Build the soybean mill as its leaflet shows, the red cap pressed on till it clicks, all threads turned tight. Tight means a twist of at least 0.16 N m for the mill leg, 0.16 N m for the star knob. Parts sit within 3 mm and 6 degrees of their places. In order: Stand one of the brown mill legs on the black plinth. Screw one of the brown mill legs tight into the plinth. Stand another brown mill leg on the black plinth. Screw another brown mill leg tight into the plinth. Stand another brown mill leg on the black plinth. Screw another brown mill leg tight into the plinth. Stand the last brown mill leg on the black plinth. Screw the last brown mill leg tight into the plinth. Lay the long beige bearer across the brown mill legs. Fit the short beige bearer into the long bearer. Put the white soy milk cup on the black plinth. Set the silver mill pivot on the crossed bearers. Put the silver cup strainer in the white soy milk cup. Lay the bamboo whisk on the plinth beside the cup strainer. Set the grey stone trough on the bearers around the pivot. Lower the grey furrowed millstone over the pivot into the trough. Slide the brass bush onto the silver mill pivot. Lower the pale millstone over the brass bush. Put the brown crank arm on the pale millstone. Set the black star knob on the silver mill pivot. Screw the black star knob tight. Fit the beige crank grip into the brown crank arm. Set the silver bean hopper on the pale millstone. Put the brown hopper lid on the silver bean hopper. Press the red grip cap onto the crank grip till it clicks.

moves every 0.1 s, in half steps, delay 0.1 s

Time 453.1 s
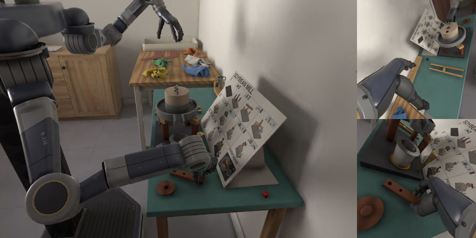C531 R516633378501600503538497593020t515529624i523565625m506564625r490540562l479540556e439589320 L486551540500600500421500561096t515517620i521393623m504389623r487389620l472392600e410548549

R493402514500510500500r500500497l500500498e515464480
R491390524500516500500e521456478
R485386535500524500500r500501497l500501498e525456482
R481386547500532500500e531458491
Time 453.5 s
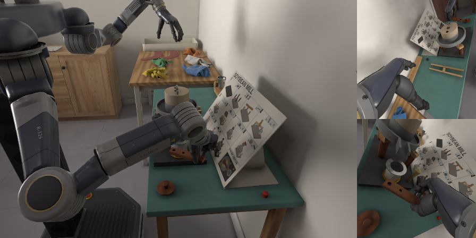C531 R515611382502600503547497588020t515529624i524564625m506564625r490540559l479540554e441582316 L486551540500600500421500561096t515517620i521393623m504389623r487389620l472392600e409548549

R477392558501538502500e540454498
R475400568503544501500r500501499l500501498e554446509
R473404573502550499500
R473406577500552500500
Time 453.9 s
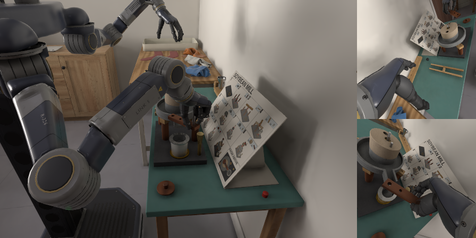C531 R510588396503600502571497570020t515529624i524564625m506564625r490541557l478541552e450571315 L486551540500600500421500561096t515517620i521393623m504389623r487389620l472392600e409548549

R472410580501554502500r499501499
R469412584503558501500
R469426584503558501500e584404607
R471456578500554500500e564406607
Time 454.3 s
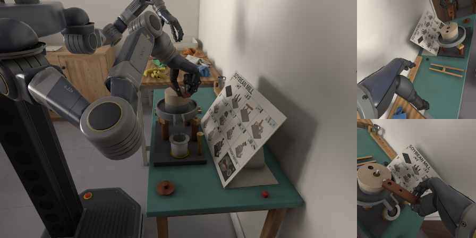C531 R505571412503600501592497540020t515529624i524564625m506564625r490542556l478542551e470553329 L486551540500600500421500561096t515517620i521393623m504389623r487389620l472392600e409548549

R476490565500544500500e539418588
R484522538502526499500e515450544
R492538512503512501500e502480514
R496532500501504502500
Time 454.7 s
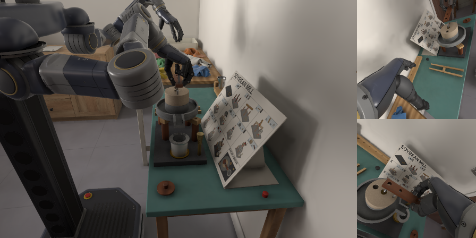C531 R500569426504600500600496508020t515529624i524564625m506564625r490542556l478542551e479537347 L486551541500600500421500561096t515517620i521393623m504389623r487389620l472392600e409548549

R497520499
R497512499
R497506499
hold
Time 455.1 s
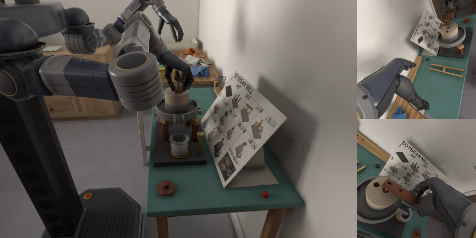C531 R500573426503600500600497507020t515529624i524564625m506564625r490542556l478542551e479537347 L486551540500600500421500561096t515517620i521392623m504389623r487389620l472392600e410548549

hold
hold
R499504494506500499500
R499510492510498498500
R498512495
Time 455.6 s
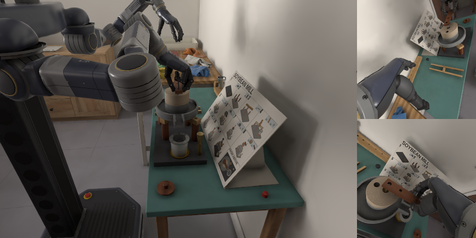C531 R500574426503600502600497507020t515529624i524564625m506564625r490542556l478542551e479538346 L486551540500600500421500561096t515517620i521392623m504389623r487389620l472392600e409548549

R497510497
R497510499t503524492i498486496r500501499
R499510498
R499510498
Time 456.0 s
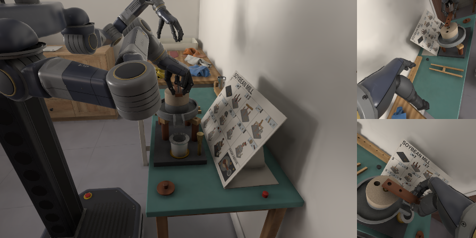C531 R500577426504600504600496508020t515529624i524564625m506564625r490542556l478542551e478541344 L486551540500600500421500561096t515517620i521392623m504389623r487389620l472392600e409548549

R498510496
R497508497
R497508497
hold
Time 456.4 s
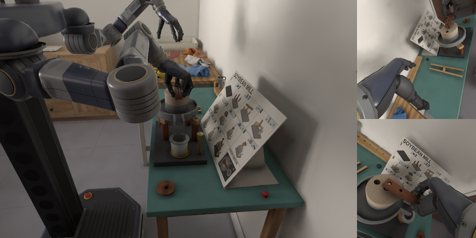C531 R500579426504600504600496508020t515529624i524564626m506564625r490543556l478542551e478542344 L486551540500600500421500561096t515517620i521392623m504389623r487389620l472392600e409548549

R499502498
hold
hold
hold
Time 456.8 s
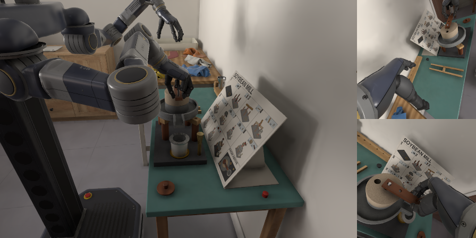C531 R500580426504600504600496508020t515529624i524564626m506564625r490543556l478542551e478543344 L486551540500600500421500561096t515517620i521392623m504389623r487389620l472392600e409548549

R497506499
R497510499497498499500e501498502
R497508499e501496502
R497504499500500500500e500496500
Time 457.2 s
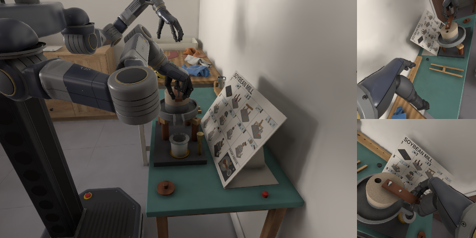C531 R500581426504600503600496509020t515529624i524564626m506564625r490543556l478542551e478543344 L486551540500600500421500561096t515517620i521392623m504389623r487389620l472392600e409548549

R497502499e500500500
Re500500500
hold
hold
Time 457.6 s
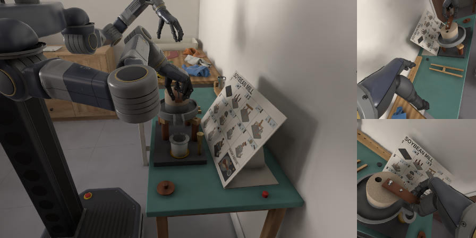C531 R500582426504600503600496509020t515529624i524564626m506564625r490543556l478542551e478543344 L486551540500600500421500561096t515517620i521392623m504389623r487389620l472392600e409548549

Rt501513497i499493498m500494498
Rt501500500i500499500m500499500
Rt500499500i500502500m500502500
Rt500498500i500503500m500503500
Rt500497500i500504500m500504500
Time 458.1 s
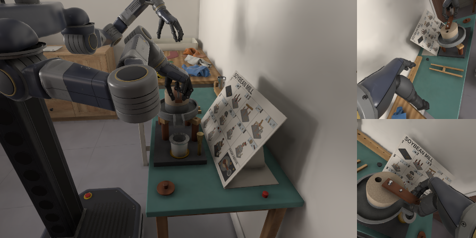C531 R500582426504600503600496509023t515527625i524565626m506564625r490543556l478542551e478542344 L486551540500600500421500561096t515517620i521392623m504389623r487389620l472392600e409548549

Rt500493500i500508500m500507500r500499502l500499501
R499498498r501497503l501497503
Rt500496500i500504500r500498506l501498505
R499498498500502500500r500499504
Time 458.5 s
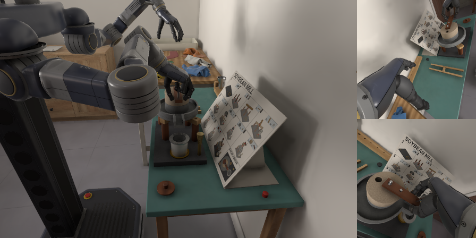C531 R500582426504600503600496509036t515521625i524572626m506572625r490541557l478540552e478542344 L486551540500600500421500561096t515517620i521392623m504389623r487389620l472392600e409548549

Rr500500503l500500503
Rr500500502l500501503
Rr500500502
Rr500500502l500500502
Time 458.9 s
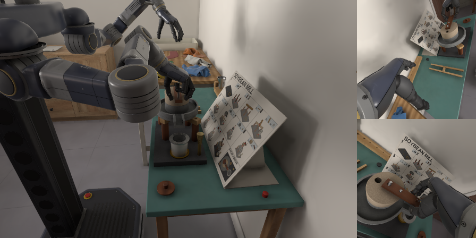C531 R500582426504600503600496508038t515520625i524573626m506573625r490540562l478539556e478542344 L486551540500600500421500561096t515517620i521392623m504389623r487389620l472392600e409548549

Rr500500502 Lt500500501i501498499r500501500
Rr500500502l500500501 Lt500499502i502500500m501501501r500520501l500508504
Rr500500502l501500501 Lt500497502i502501500m502503501r501552490l503537507
Lt500495502i502501501m502504502r502567461l507564487
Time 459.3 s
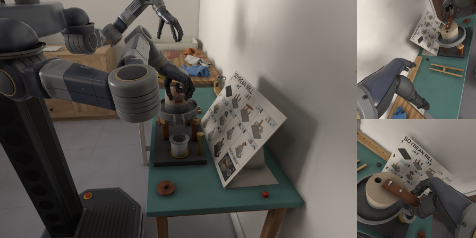C531 R500582426504600503600496508038t515520625i524573626m506573625r490540565l478540559e478542344 L486551540500600500421500561096t515516621i522394624m504389624r487400621l472396602e409548549

Lm502504501r502548450l507559460
Lr502521461l507531454
Lr501503484l503507473
Ll500500492
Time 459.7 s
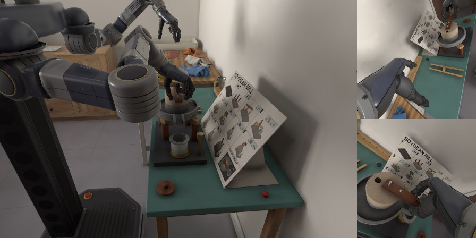C531 R500582426504600503600496508038t515520625i524573626m506573625r490540566l479539559e478542344 L486551540500600500421500561096t515512623i523394624m507394625r490460572l479461565e409548549

Lr500499496l500499497
R497498497 Lt500498501i500502501m500502501r500499495l499499497
R497486497 L505506491500498500500t500486501i500513501m500510500
R497464499 L516518482500496500500t500484501i500515501m500513500r500500498
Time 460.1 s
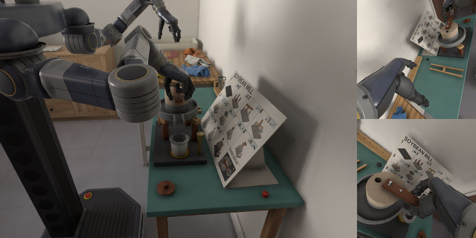C531 R500582426504600503600496508038t515520625i524573626m506573625r490540566l479539559e478542344 L486551540500600500421500561096t515512623i523394624m507394625r490460568l479460560e409548549

R498438496500498500500 L530534469500492500500t500487501i500512500m500511500
R498416490 L541550460499488498500i500510499m500512500
R499412463500488500500e484466463 L553560451499486498500t500497499i500512500m500512500
R498420426498474501500e463482416 L559568446499484498500i500512500m500512500
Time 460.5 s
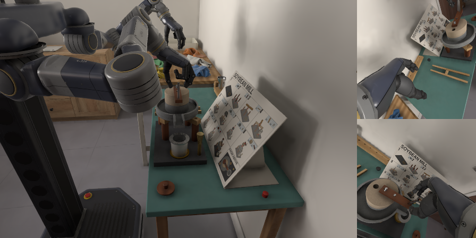C531 R500569425504600503600496509038t515520625i524573626m506573625r490540566l479539559e478537345 L493559535500600499417500556071t515495627i523411625m507408625r490460566l478461560e412553548

R499440393498464501500e443514390 L561570440501484497500t500494499i500506500m500511500
R499462378499458503500e429544387 L562572438501484497500t500491500i500504500m500505500
R497478374499456503500e417556396 L563574440501484497500t500490500m500504500
R498484376498456501500 L565574443499484498500t500496500i500504500m500503500
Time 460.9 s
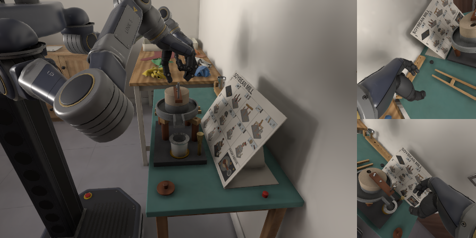C531 R500556405502600503594497533038t515520625i524573626m506573625r490540566l479539559e467539323 L507574522501600499411501546054t515491625i523422625m506422625r490460566l478461560e418562545

R498488376498456501500 L563572444499482498500t501484498i499510499m500511498r500500498l501500498e541524478
R497490374496454502500 L563574444499482498500t500498500i500501500m500501500r500501500l501500500
R499488374496454500500 L563574444501484497500t501484497i500505499m500505498r500500498l501500499
R500490376496454500500e451518473 L564574446501484497500t499505501i501495501m500494501r500500501l500500501
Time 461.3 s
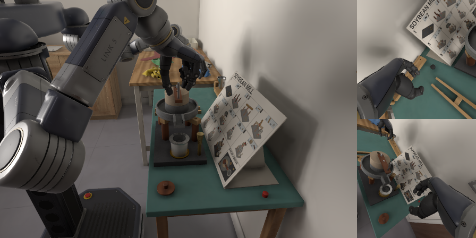C531 R499553374500600502575498566038t515520625i524573626m506573625r490540566l479539559e449552308 L523593508501600499405502532036t516479624i523428625m507428625r490460565l479461559e427568540

R497492390496460502500e453490473 L564576446500482496500t499504500
R497492409498468501500e464478479 L562578447500482496500
R498494435497476499500e473478483 L553574453499486498500i500498500
R498498460497484499500e485482491 L544568461499488498500
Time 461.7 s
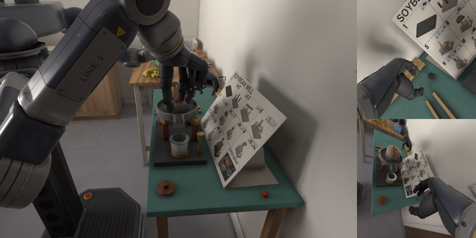C531 R500551351500600501554499584038t515520625i524573626m506573625r490540566l479539559e439552302 L537610496503600499402503521043t515482624i524424626m507424625r490460566l479461559e437574531

R497498479498492501500e494488496 L532558473501490497500
Re499490498 L521548484501492497500
L512538493
L504524498
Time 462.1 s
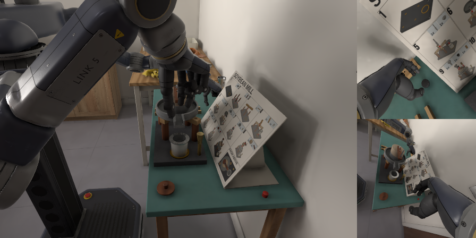C531 R500551347500600501549500587038t515520625i524573626m506573625r490540566l479539559e436549301 L544623490503600499401504514044t515482624i524424626m507423625r490460566l479461559e443578524

L500514500
L498508501
hold
hold
